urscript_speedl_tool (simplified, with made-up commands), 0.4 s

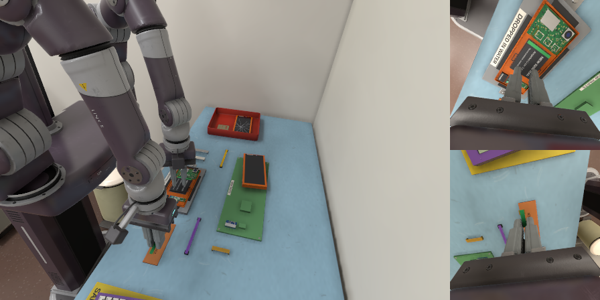R -122 483 322, 1 100 0, -98 1 21, 9. L -104 489 528, 0 100 0, 98 0 21, 17. Base. Camera 540, 4 57 82, 100 -7 0

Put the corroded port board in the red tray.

right: speedl(in_tool([0.000, 0.000, 0.000, 0.00, 0.00, 0.00]), a=5)
right: rq_move(255)
left: speedl(in_tool([-0.049, -0.026, 0.001, -0.02, -0.02, -1.34]), a=5)
left: rq_move(209)
set_base([0.000, 0.000, 0.000])
